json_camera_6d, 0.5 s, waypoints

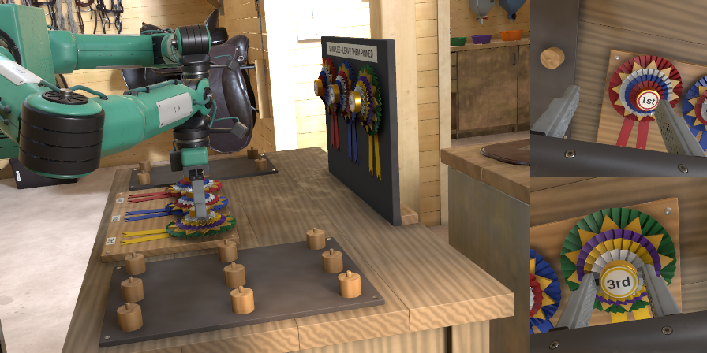R -125 58 1203, 8 97 24, 15 23 -96, 49. L -152 -117 1517, 8 97 24, 16 23 -96, 80. Base. Camera 1281, -8 -97 -24
{"right": {"position": [-0.125, 0.058, 1.203], "rotation": [0.986, -0.114, 0.124, 0.147, 0.226, -0.963], "gripper": 0.049}, "left": {"position": [-0.152, -0.117, 1.517], "rotation": [0.983, -0.118, 0.138, 0.162, 0.228, -0.960], "gripper": 0.080}, "base": [0.000, 0.000, 0.000]}

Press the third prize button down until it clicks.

{"right": {"position": [-0.126, 0.045, 1.199], "rotation": [0.986, -0.115, 0.124, 0.147, 0.226, -0.963], "gripper": 0.049}, "left": {"position": [-0.152, -0.117, 1.517], "rotation": [0.983, -0.118, 0.137, 0.162, 0.228, -0.960], "gripper": 0.080}, "base": [0.000, 0.000, 0.000]}
